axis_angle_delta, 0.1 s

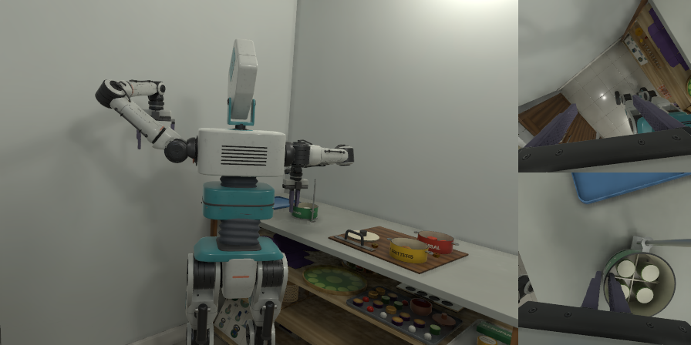R 461 -363 44, 0 0 -100, 17 -99 0, 16. L 331 341 363, 0 0 -100, 0 -100 0, 128. Base. Camera -1401 212 527, 97 -20 -15, -19 -98 6

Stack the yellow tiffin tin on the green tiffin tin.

right position: 0.0 0.0 1.1
left position: 0.0 0.0 0.0
